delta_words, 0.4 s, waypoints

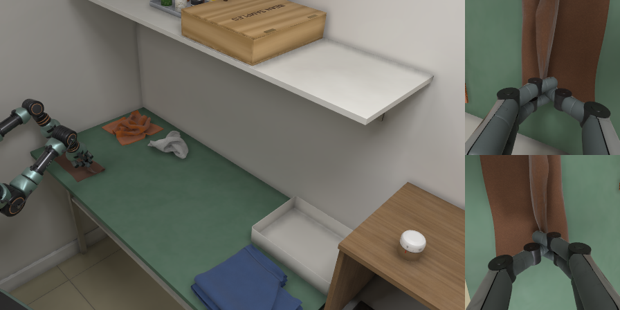R -595 1186 1566, 9 90 43, 70 -37 62, 0, tips 0 1 143, 12 -5 144, -12 4 147. L -725 1188 1704, 38 91 15, -65 37 -66, 0, tips 0 11 143, 12 10 141, -12 4 144. Base. Camera 1243, 2 58 81, 100 -4 0

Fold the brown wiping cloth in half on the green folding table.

R left 10 down 10 near 10 tipleft 3t500523484i500482489m500475485 L left 10 down 10 near 10 tipaway 0t500478487i500513491m500519488 B501500500
